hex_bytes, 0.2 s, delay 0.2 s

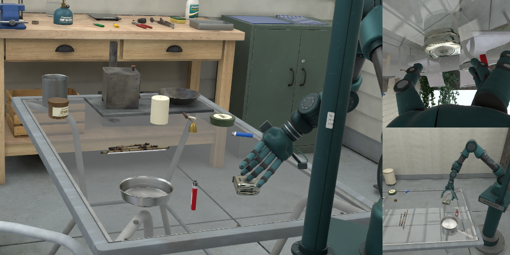R 216 629 1716, -66 75 3, -13 -8 -99, 104, tips 0 -62 144, 35 102 129, 12 60 147, -12 60 147, -35 102 129. Camera 703, 2 29 96, 100 -8 0

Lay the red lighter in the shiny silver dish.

8018008008008008001A48007B180680075887B80084980780084F80780075887B
